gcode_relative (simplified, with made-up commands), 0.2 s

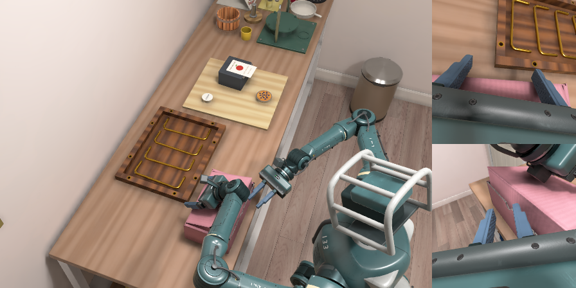R 391 -33 114, 28 91 -29, 96 -26 12, 30. L 583 35 95, 76 0 -65, 5 -100 5, 100. Base. Camera 57 747 1436, 34 -54 -77, -85 -53 0

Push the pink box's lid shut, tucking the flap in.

T1 G91 G1 X-8.5 Y-4.1 Z2.0
T2 G91 G1 X0.0 Y0.0 Z0.0 A0.0 B0.0 C0.0 S100.1
